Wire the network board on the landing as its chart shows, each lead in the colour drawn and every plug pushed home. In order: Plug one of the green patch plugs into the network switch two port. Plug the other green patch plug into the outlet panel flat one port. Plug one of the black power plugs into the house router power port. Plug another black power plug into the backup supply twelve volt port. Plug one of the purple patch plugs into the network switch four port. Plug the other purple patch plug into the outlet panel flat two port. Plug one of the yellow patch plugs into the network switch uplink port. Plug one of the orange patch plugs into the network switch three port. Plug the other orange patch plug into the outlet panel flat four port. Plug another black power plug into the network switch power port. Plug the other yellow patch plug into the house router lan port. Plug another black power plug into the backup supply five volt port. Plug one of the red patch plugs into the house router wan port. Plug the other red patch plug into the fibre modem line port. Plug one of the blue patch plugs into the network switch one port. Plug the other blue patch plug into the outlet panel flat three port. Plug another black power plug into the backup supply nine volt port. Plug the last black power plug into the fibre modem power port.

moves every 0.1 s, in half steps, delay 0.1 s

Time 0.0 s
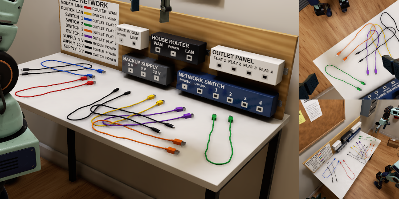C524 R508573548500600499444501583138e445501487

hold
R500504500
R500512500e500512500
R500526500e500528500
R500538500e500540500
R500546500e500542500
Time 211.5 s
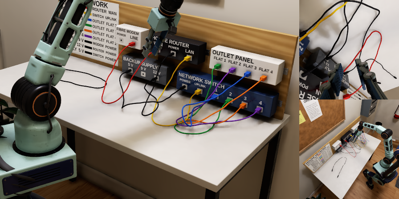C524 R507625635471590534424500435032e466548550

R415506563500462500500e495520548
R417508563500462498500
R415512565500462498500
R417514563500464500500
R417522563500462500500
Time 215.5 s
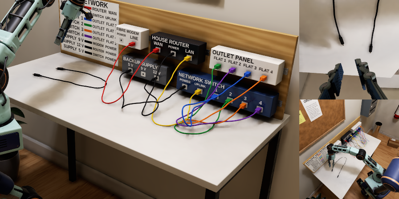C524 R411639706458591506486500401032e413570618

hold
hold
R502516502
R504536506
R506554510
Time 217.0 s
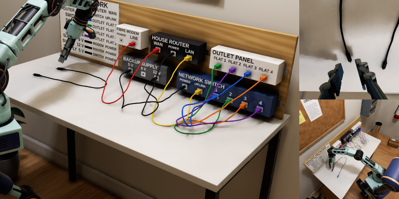C524 R413661710458591506486500401032e417579623

R488534500502496500500
R490542500
R496540502
R500528500
R500518500
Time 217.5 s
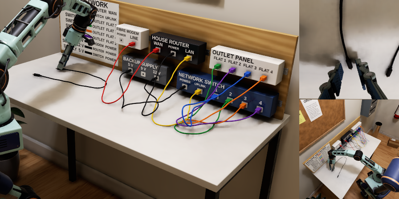C524 R412670710458591506488500401032e417582624

hold
R500502500
hold
hold
R500502500
R500504500
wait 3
R500504500500500500468
hold
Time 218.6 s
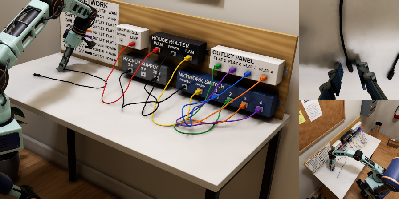C524 R411671710458591506488500401031e417582625

hold
hold
hold
hold
hold
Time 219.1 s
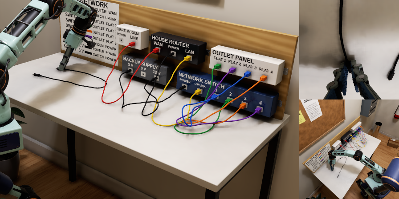C524 R411671710458591506488500401011e417582625

hold
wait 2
R500480500
R502458498500504500500
R510436488500514500500
R518430476500524500500
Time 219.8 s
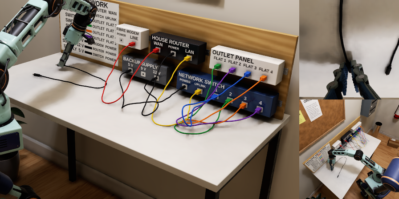C524 R412665709458591507485501401011e417580623

R526436466500532500500
R533448458500536502500
R537458453500536502500e489436440
R543466449498538500500
R545474447498538500500
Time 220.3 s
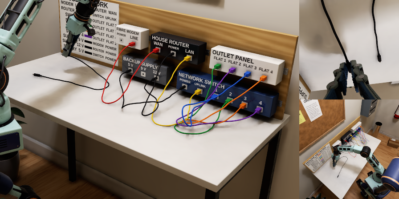C524 R421650697463590522451501413011e415559605

R547478445500538502500
R545482445500536502500
R545486445498536500500
R547486445498536500500
R545486445498536500500
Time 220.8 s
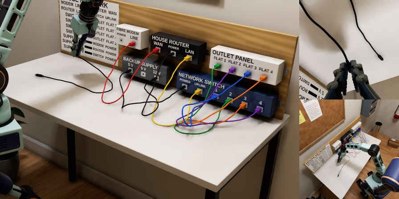C524 R433645683471590533426501433011e412549592

R547488445498538500500
R545488445500538500500
R547486445500538500500
R545486445498536500500
R547488445498536500500
